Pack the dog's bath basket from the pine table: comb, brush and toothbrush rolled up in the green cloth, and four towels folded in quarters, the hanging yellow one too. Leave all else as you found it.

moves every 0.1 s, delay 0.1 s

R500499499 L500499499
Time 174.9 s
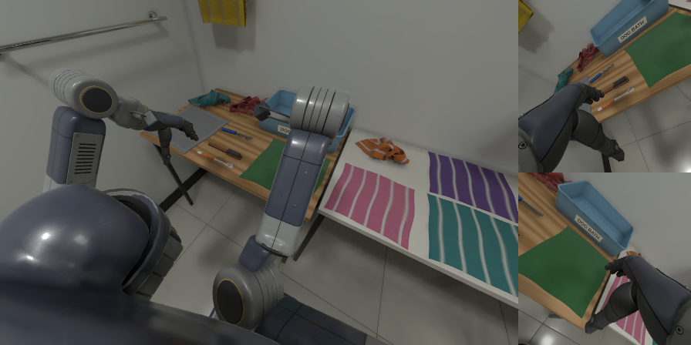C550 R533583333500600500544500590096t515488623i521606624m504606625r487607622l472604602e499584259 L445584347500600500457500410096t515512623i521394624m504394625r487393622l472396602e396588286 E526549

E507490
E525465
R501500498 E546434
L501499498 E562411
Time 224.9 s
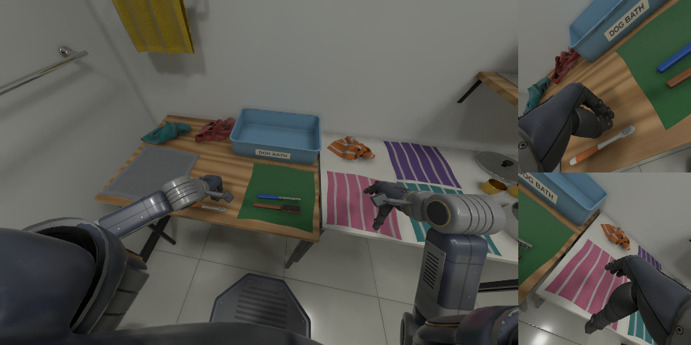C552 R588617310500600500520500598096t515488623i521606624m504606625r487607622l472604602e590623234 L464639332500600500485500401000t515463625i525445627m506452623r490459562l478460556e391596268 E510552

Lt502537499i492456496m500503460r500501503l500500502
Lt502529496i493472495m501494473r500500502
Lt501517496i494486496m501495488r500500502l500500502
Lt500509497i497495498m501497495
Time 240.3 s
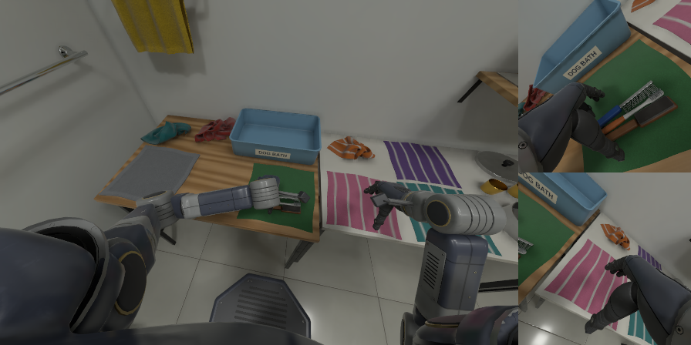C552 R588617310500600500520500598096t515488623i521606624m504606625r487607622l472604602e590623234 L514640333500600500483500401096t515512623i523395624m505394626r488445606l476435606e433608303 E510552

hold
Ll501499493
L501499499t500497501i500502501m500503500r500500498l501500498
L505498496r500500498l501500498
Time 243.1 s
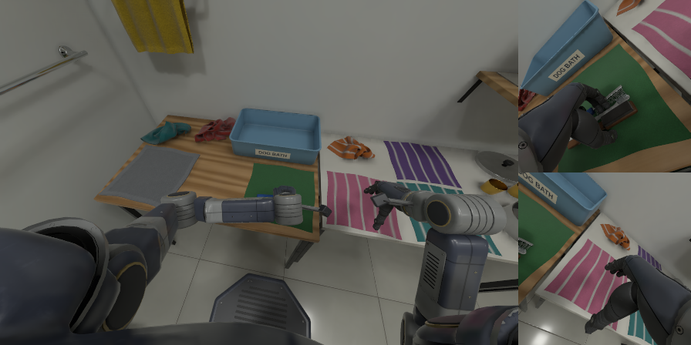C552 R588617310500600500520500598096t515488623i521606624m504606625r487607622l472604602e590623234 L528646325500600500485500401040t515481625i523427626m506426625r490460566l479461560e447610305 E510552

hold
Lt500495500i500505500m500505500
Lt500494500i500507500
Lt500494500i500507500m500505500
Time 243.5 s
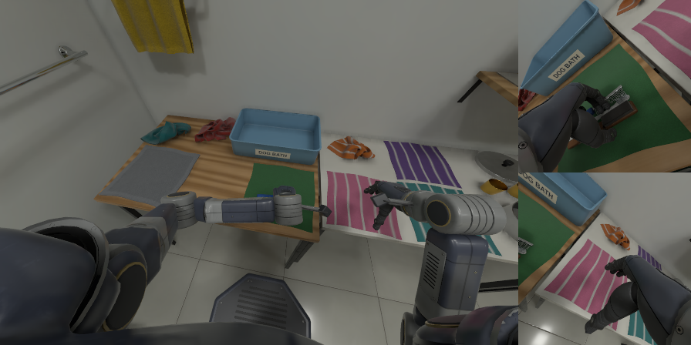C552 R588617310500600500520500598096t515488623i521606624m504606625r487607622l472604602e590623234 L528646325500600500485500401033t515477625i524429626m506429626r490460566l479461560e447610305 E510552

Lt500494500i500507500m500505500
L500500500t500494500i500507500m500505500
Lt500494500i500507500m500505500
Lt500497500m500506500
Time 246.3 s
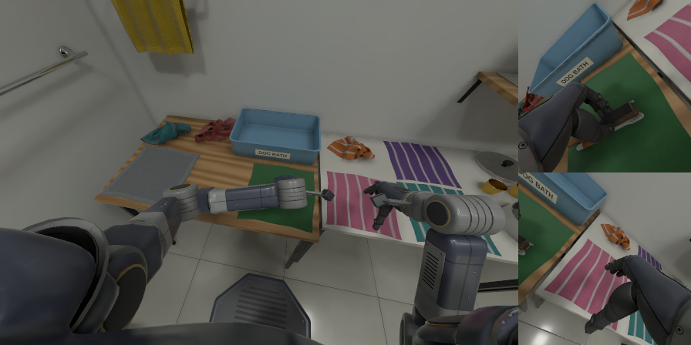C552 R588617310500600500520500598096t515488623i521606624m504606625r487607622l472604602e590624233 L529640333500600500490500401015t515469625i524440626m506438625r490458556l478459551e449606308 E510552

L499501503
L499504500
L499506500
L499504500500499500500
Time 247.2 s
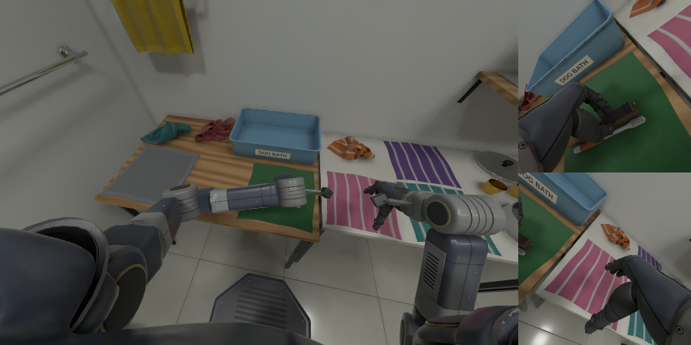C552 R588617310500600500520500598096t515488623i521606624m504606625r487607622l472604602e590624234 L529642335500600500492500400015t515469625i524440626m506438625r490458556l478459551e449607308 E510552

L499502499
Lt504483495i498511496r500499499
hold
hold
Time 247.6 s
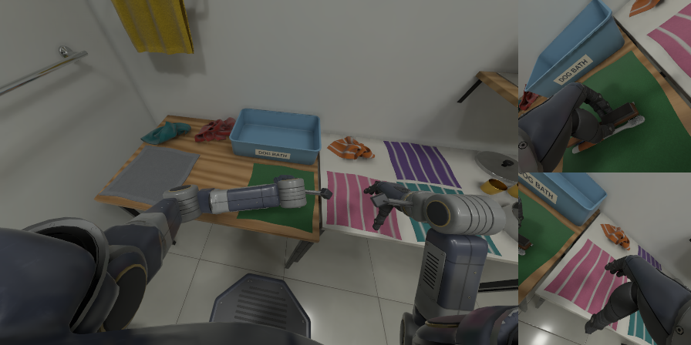C552 R588617310500600500520500598096t515488623i521606624m504606625r487607622l472604602e590624234 L529643335500600500492500400015t515469625i524440626m506438625r490458556l478459551e449607308 E510552

Lt502491498i499505499m500504499
Lt499500500i500500501m500500501r500501500
Lt500501500i500499500m500498500
Lt500503500i500498500m500497500
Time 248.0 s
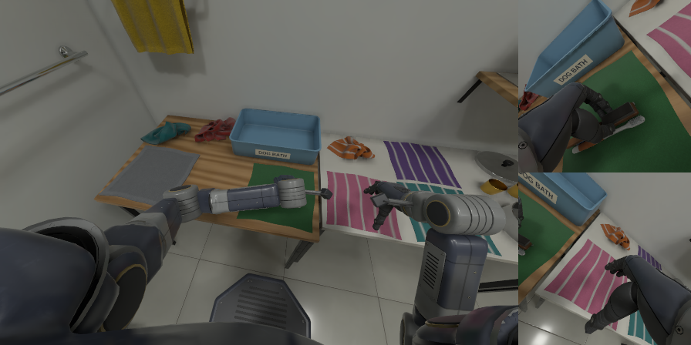C552 R588617310500600500520500598096t515488623i521606624m504606625r487607622l472604602e590624234 L529643335500600500492500400017t515470625i524439627m506438626r490458556l478459551e449607308 E510552

Lt500503499i500496499m500496499
Lt500507500i499490499m500492500r500501502l500501501
Lt500506500i499490499r500501504l501503503
Lt500504500i500494499r500501507l501502505
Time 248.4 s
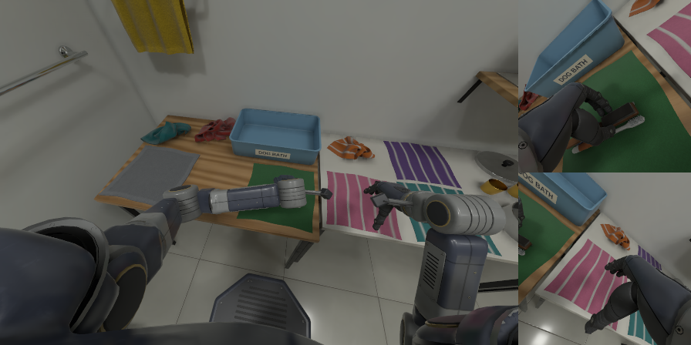C552 R588617310500600500520500598096t515488623i521606624m504606625r487607622l472604602e590624234 L529643335500600500492500400026t515474625i524434626m506433625r490459556l478459551e449607308 E510552

hold
Ll500500503
Lr500500502
Lr500500502l500500502
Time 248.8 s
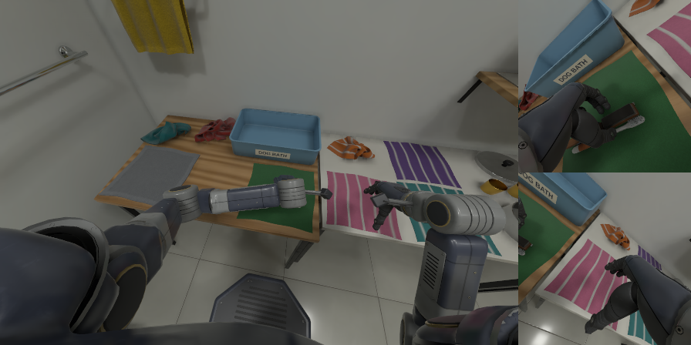C552 R588617310500600500520500598096t515488623i521606624m504606625r487607622l472604602e590624234 L529643335500600500492500400035t515478625i524428625m506429626r490460564l478461557e449607308 E510552

Li500501500r500500502
Lr500500502l501500502
hold
L499496499
L499489499
L498485499
L498486498
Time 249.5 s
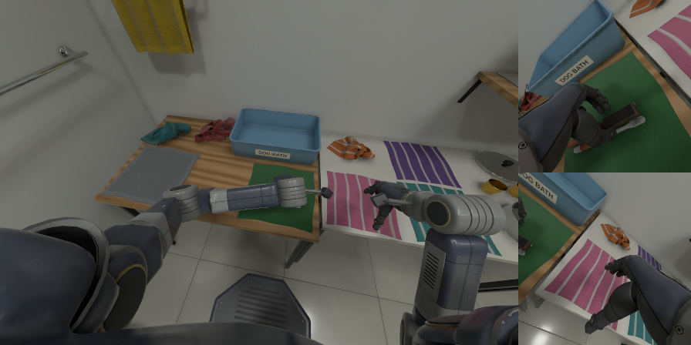C552 R588617310500600500520500598096t515488623i521606624m504606625r487607622l472604602e590624234 L529641335500600500492500400034t515478625i524429625m506429626r490460566l479461559e449606308 E510552

L496487497500504500500t500501500i500498500m500498500
L493488497500510500500
L489490497501513500500t500503500i500496500m500496500
L484491495500514500500e474497499
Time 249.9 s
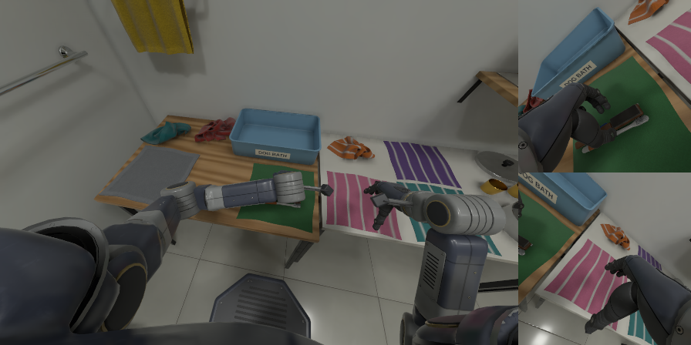C552 R588617310500600500520500598096t515488623i521606624m504606625r487607622l472604602e590624234 L527635334500600500485500401036t515479625i524428625m506427626r490460566l479461559e447605309 E510552

L479492493500515500500t500504500i500496500m500496500e468497496
L475492492500515500500e464499491
L471494490500515500500t500504500i500496500m500497500e461500486
L468495490500515500500e458499482
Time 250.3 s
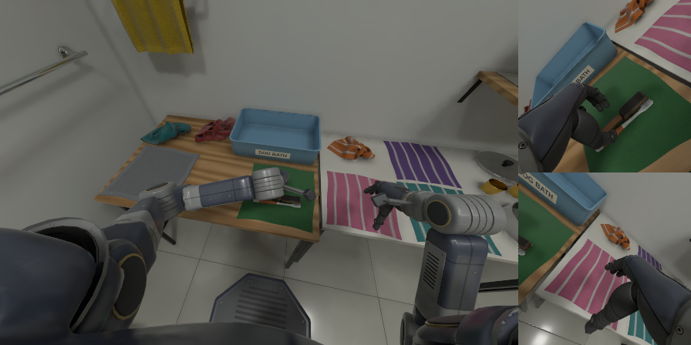C552 R588617310500600500520500598096t515488623i521606624m504606625r487607622l472604602e590623234 L519632332500600500464500407044t515483625i524423625m506423626r490460566l479461559e434604307 E510552

L474496492500511500500
L487498495499505500500
hold
hold
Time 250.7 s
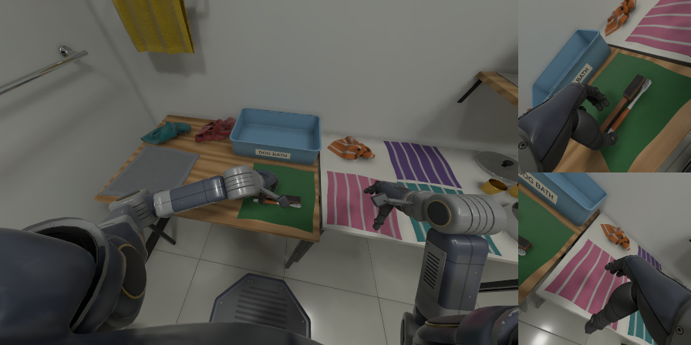C552 R588616310500600500520500598096t515488623i521606624m504606625r487607622l472604602e591623234 L509630329500600500449500414049t515485625i524421625m506421626r490460566l479461559e421604301 E510552

hold
hold
hold
Lt500503500i499496501m500504498
Lt500511501i496487502m499521487
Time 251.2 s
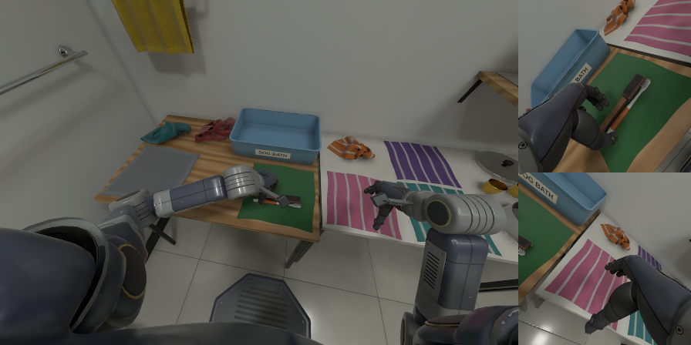C552 R588616310500600500520500598096t515488623i521606624m504606625r487607622l472604602e590623234 L509630328500600500449500414049t515485625i524421625m506421626r490460566l479461559e421604301 E510552

Lt500520500i495483500m499533468
Lt500522498i494480497m500527459
Lt501516498i495486497m501514468
Lm501501483
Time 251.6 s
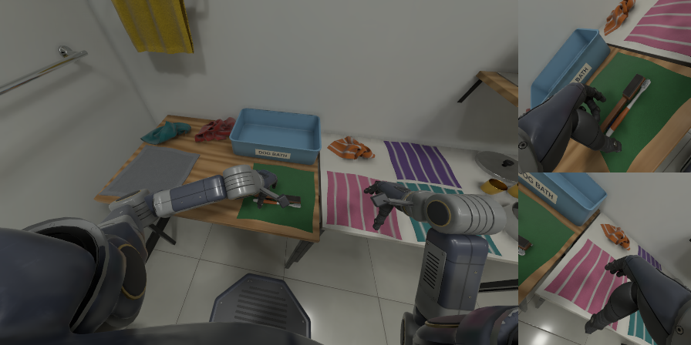C552 R588616310500600500520500598096t515488623i521606624m504606625r487607622l472604602e590623234 L509630328500600500449500414061t515504625i519402626m505454594r490460566l479461559e421604301 E510552

Lm500501492
Li499500500m500500495
hold
hold
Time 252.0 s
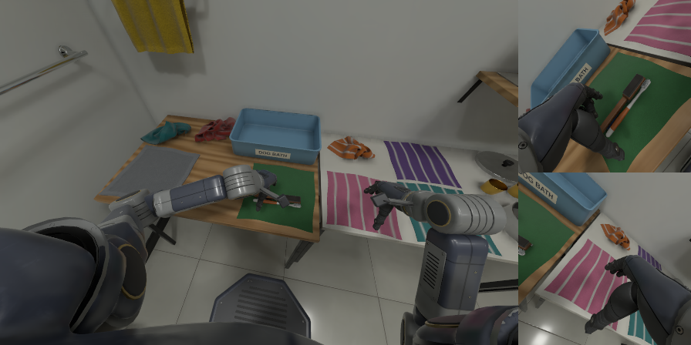C552 R588616310500600500520500598096t515488623i521606624m504606625r487607622l472604602e590623234 L509630328500600500449500414071t516512623i516395624m506456575r490460566l479461559e421604301 E510552

hold
Lt499500500
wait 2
Ri499500500m500490500r500497501
Ri497500500m500466493r500476499l501488505
Ri495500500m501445471r501442481l505457504
Ri495500500m502452457r502441455l507438480
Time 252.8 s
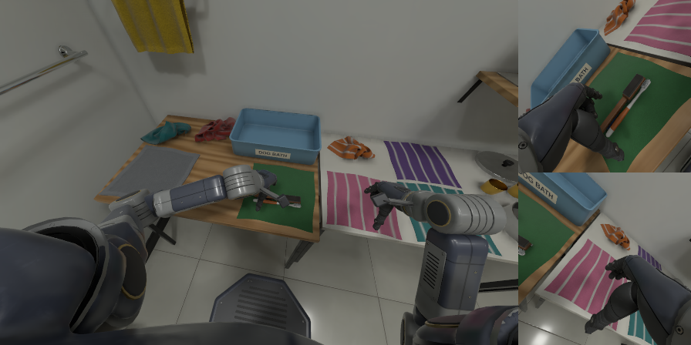C552 R588616310500600500520500598090t515488623i519606624m504581622r487589622l473596606e590623234 L509630328500600500449500414071t515512623i515394624m506456574r490460566l479461559e421604301 E510552

Rm502474462r503464451l505451456
Rm501493480r501490468l503479459
Rm500498493r501499489
Rm500500495l500501492
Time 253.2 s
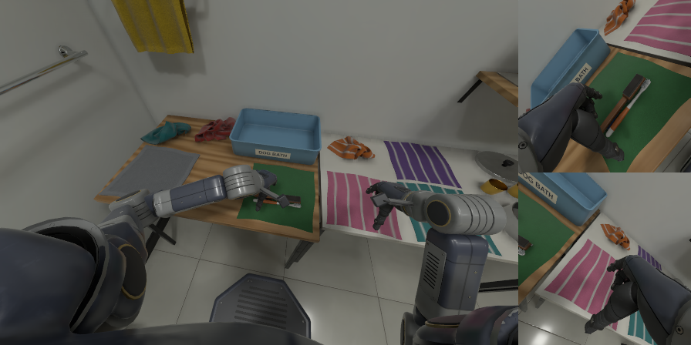C552 R588616310500600500520500598072t515488623i515605624m506544579r490540571l479538566e590623234 L509630328500600500449500414071t515512623i515394624m506456574r490460566l479461559e421604301 E510552

Rr500500498
Rr500501496l500501497
hold
Rr500500498
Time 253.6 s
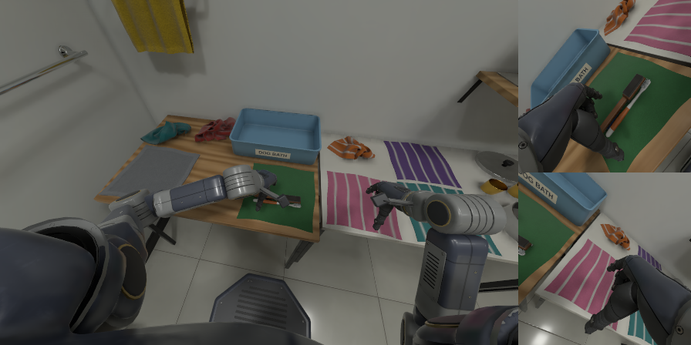C552 R588616310500600500520500598072t515488623i515605624m506544574r490540567l478539560e590623234 L509630328500600500449500414071t515512623i515394624m506456574r490460566l479461559e421604301 E510552

hold
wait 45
R489500499500494500500t500502501i500498501 L495500498501505500500t500498501i500502501
R479501499500488500500t500504501i500496501 L490500496501510500500t500496501i500504501
R475501499500485500500i500493502r500500499l500500499 L488499495500511500500t500492502
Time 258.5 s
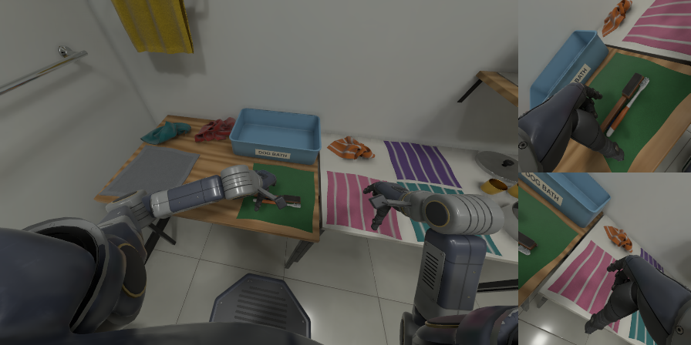C552 R585617310500600500514500599071t515489623i515605624m506544574r490540566l479539560e590624234 L508630328500600500445500416070t515511623i515396624m506456574r490460566l479461559e419604300 E510552

R476502499500485500500t500509502i500487503m500500498r500500498l500500498 L489500495500511500500t500497501i500504501
R478503499500486500500t500503501i500496501m500499500r500501500l501500500 L490501495500511500500t500497501i500505501
R479504500500486500500t500508502i500493501m500500499r500500499l501500499 L491501495500511500500t500495501i500509502m500500498r500500498l500499499
R479504500501485500500t500501500i500503499m500500501r500500501l500500501 L491501495500511500500t500499500i500501500m501500500r500499500l500499500
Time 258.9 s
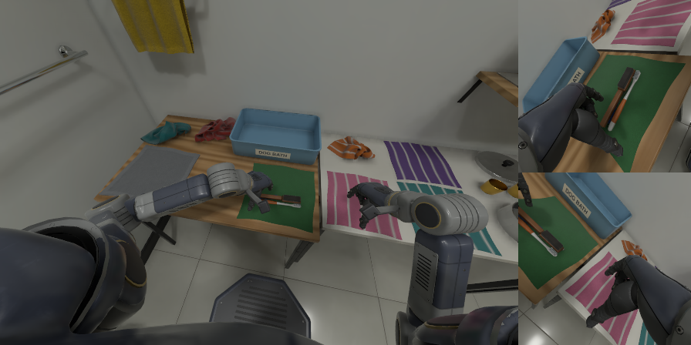C552 R575618310500600500492500600058t515496625i515595627m506543574r490540565l479539559e588624234 L503631326500600500432500427061t515506625i515402626m506456574r490460566l479461559e411602296 E510552

R479505499500485500500t500508501i500492501m500500498r500500499l500500499 L491501496500510500500t500498501i500504501m500500499r500500499
R481506498500486500500t500497499i500502499m500500501r500500501l500500501 L491501496500510500500t500501499i500499499m500500501r500500501l500500501e485490493
R482506499500486500500t500499499i500500499e498500498 L492501495500511500500t500499499i500502499
R482507499500486501500e500500499 L492502496500511500500t500499499
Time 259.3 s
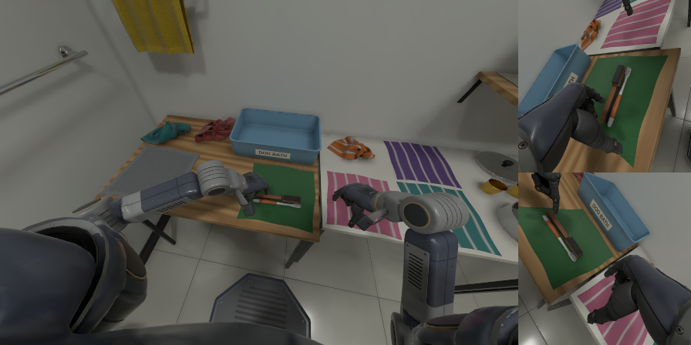C552 R566621310500600500470500595053t515499626i515592626m506543574r490540566l479539559e587625234 L499631324500600501421500439057t515503625i515406626m506456574r490460566l479460560e405599292 E510552

R483508499500486501500t500501499i500498499 L493503496500511500500t500497500i500504500
R484508499500486500500t500502500 L493503496500511500500t500496500
R484508499500486500500t500503500i500496500 L494503496500511500500t500496500i500505500
R485509498500485500500t500504500 L494503496500511500500t500496500
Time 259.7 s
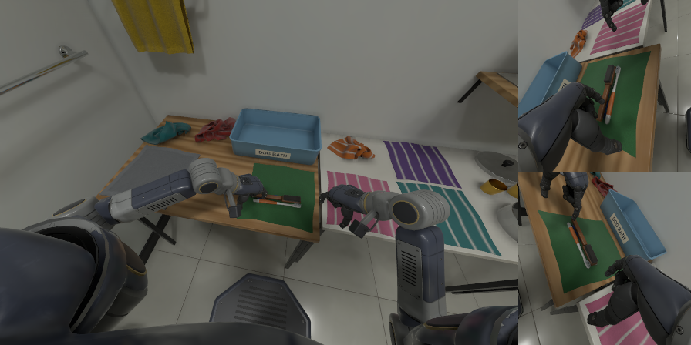C552 R559624310500600500450500587052t515500625i515591625m506544574r490540566l479539560e586625234 L496633323500600501412500453052t515499625i515409626m506456574r490460566l479461560e400595289 E510552

R486509498500485500500i500496500 L494503496500511500500t500496500i500504500
R487509499500486500500t500503500 L495503496499510500500t500496500
R487509499500486500500t500503500i500496500 L496503497500510500500t500496500i500504500
R488510499501486500500t500503500i500497500 L496504497500511500500t500497500
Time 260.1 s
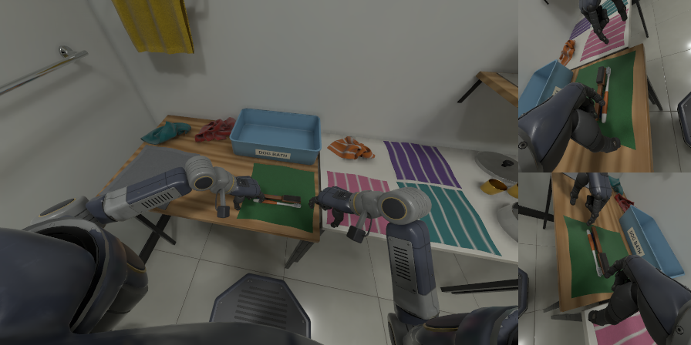C552 R553628309500600500432501573046t515504625i515587625m506544574r490540566l479539560e586625235 L494634322500600500405500468045t515495625i515414626m506456574r490460566l479461560e397592288 E510552

R489510498501486501500t500503500i500496500 L496504496500511500500t500497500i500504500
R490510498500486501500t500503500i500497500 L496504496500511500500t500497500
R490510498500486500500t500507500i500496500 L497504497500511500500t500497500i500504500
R491511498500486500500t500506500i501493500m500500499r500500499l500500499e509495506 L498505498500511500500t500497500
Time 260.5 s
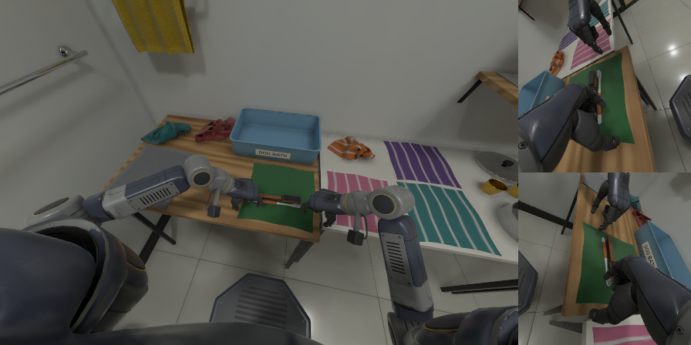C552 R548633309500600500418500557040t515507625i515582625m506544574r490540566l479539560e587625236 L492636320500600500401500485039t515491625i515418626m506456574r490460566l479461560e396590288 E510552

R492511498500486500500t500515499i501483498m500500497r500500497l500500497e509495506 L499505497500510500500t500497500i500504500
R493512498500489500500t500503500i500498500m500499500r499500500l500500501 L499507497500508500500t500497500
R493513498500492500500t499503500i499502501m500500501r500500501l500500501 L498509497500507500500t500496500i500503500
R493514498500494500500i499505501 L498512497500507500500t500496500
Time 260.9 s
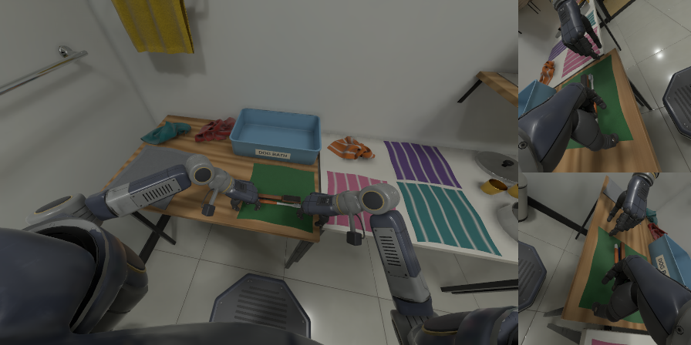C552 R544639309500600500409500540025t515517625i516573625m506543573r490540565l479539559e589624237 L492639320500600500400500499033t515488625i515422626m506456574r490460566l479461560e396590288 E510552

R494515499500494500500t500502500i500499500 L499514497500506500500t500496500i499503500e502502501
R495517498500494500500t500504499i500494499 L500516498500506500500t500496500
R496517498500495500500t500502500i500499500 L500515498500506500500t500498500i500503500
R498510499501497500500 L500509498t500493499i501508499m500500499r500500499l500500499
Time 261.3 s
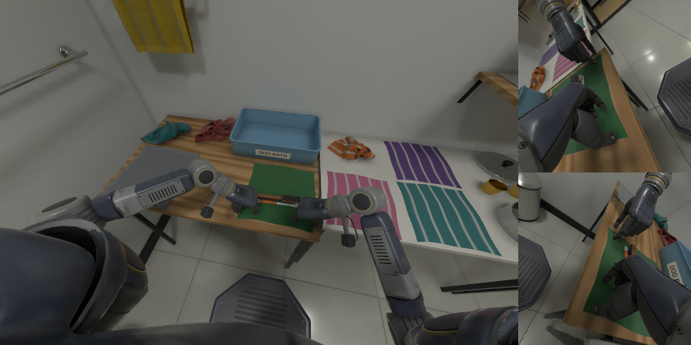C552 R541646308500600500405500532023t515520624i515573625m506543574r490540566l478539559e587625237 L491646319500600500400500508027t515483625i515425626m506456574r490460566l479461560e397591288 E510552

Lt500498500i500502500m500500501r499500500l500501500
Li500498500m500500501r500500501
Lm500500501r500500501
L500500499
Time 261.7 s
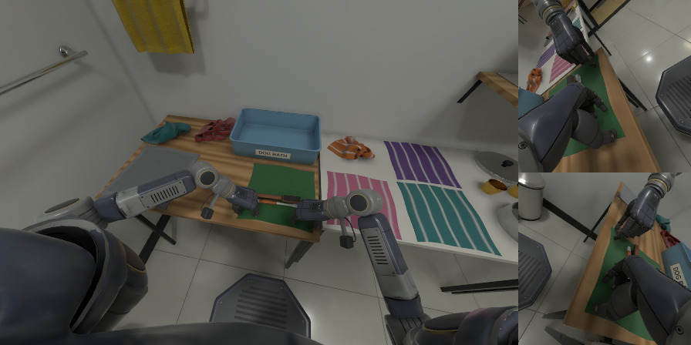C552 R541647308500600500405500530024t515519625i515574626m506544574r490540566l478539559e586625236 L491647319500600500401500510024t515480624i515427625m506456575r490460566l478461560e398592288 E510552

R500501499 L500502499
R500503499 L500503499
R500504499 L500503499
R500503499 L500503499
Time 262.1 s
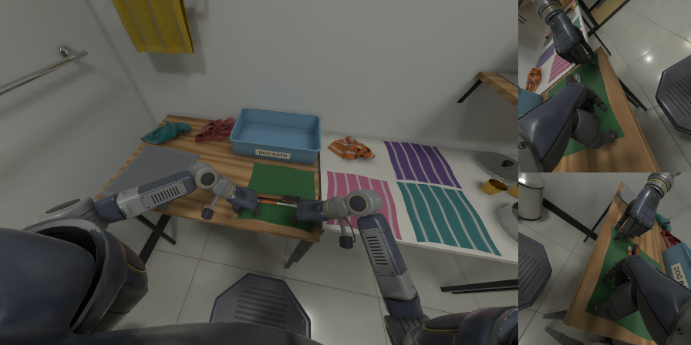C552 R541648308500600500405500530024t515519625i515574626m506544574r490540566l478539559e586626236 L491648319500600500401500510025t515481625i515426625m506456575r490460566l478461560e398593288 E510552

R501502499
hold
hold
R500502499t500501500i500499500 L501502499t500498500
R499502500t501509499i501491499m500500499r500500499 Lt501491499i501507499m500500499r500500499l501499499
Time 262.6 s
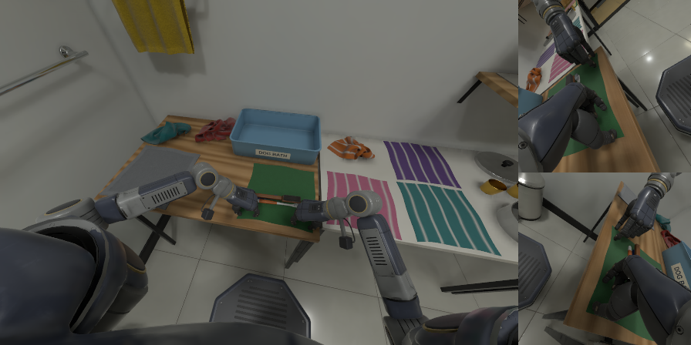C552 R541649308500600501405500530024t515520625i515574625m506544574r490540566l478539559e585626235 L491649319500600500400500510025t515481625i515426625m506456575r490460566l478461560e398593288 E510552

R498502500t502520495i502480495m500500497r500500497l501500498 L502502499t502480495i502518496m500500497r500500497l501499498
Rt503532490i504469490m500500497 L502502499t503469490i504529491l501500497
R499501500t503531488i504472488m500500497r500500497l501500497 L502501499t503468488i504530488m500500497r500500497l500500497
R498499500t502517494i503486495m500500497r500500497 Lt502480492i503518492m500500497r500500497
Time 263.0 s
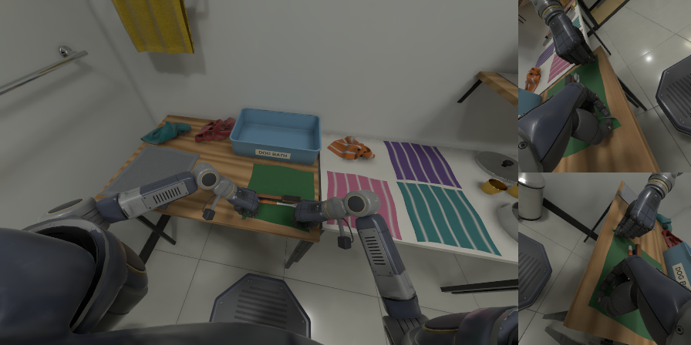C552 R541649308500600500405500530000t517542619i517552620m506544571r490540563l479539558e585626235 L492649319500600500400500510000t517460620i518445621m506456572r490460564l479461557e398593288 E510552

Rt498485505i497515505m500500502r500500502l500500502 L502499498t501486495i501514495m500500497r500500497l501500498
R499499499t498487505i495512505m500500504r500500504l500500503 Lt501488496i502513496m500500497r500500497l501499498
R498500500i495511504 L502500499t501490497i502511497m500500497r500500497l501499498
Rt499497502i498502502m500500502 L502500499t501492498i502509497m500500497l500500498
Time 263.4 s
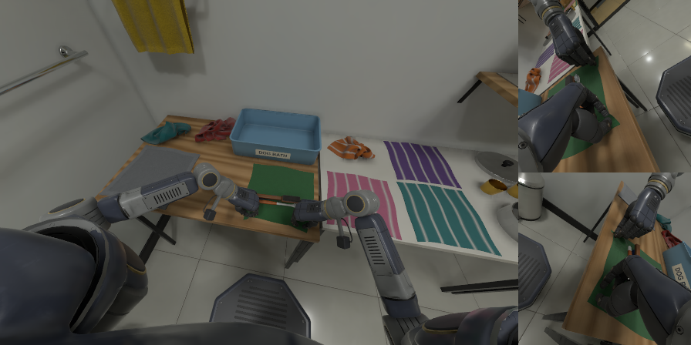C552 R540649309500600500405500530004t515533623i516561624m506543573r490540565l479539559e585626236 L493649319500600500400500510000t516459621i517445622m506456568r490460560l479460555e399594289 E510552

R499501500t500506499i500497499 L502500499t500494499i501506498m500500497r500499497l500500498
R499502500t501514497i501490497m500500497r500500497l500500498 L503501499t500495499i500505499m500500497l500500498
R499502500t502519495i503485495 Lt500494498i500506498l500499498
R498501500t502516494i502486495m500500497r500500497l501500497 L502501500t501491497i502510497m500499498r499499499l500499499
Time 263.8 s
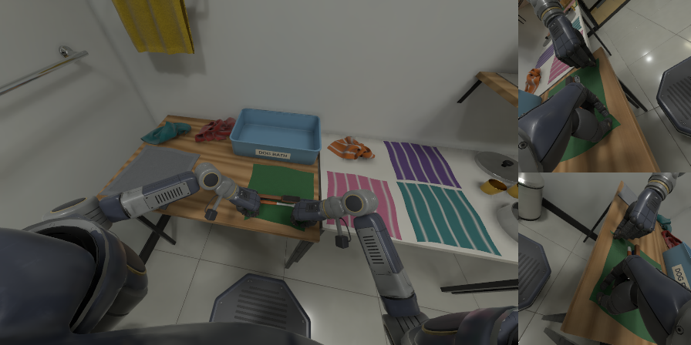C552 R539649309500600500405500530000t515540623i516556623m506543572r490540564l479539558e585626236 L494649318500600500401500510000t516459622i516444623m507456564r490459557l479460552e399594289 E510552

R498500500t502519491i503483492m500500497r500500497 L502501499t502483493i503518492m500499499r499498499
R498500500t502514494i503487494m500500497l501501498 L502501499t502478490i504522489l500499500
Rt500493503i499505503m500500504r500500504l500500503 Lt503472486i505527485
R498499499t500500501i497500500m500500505 L502501499t503471485i504528484
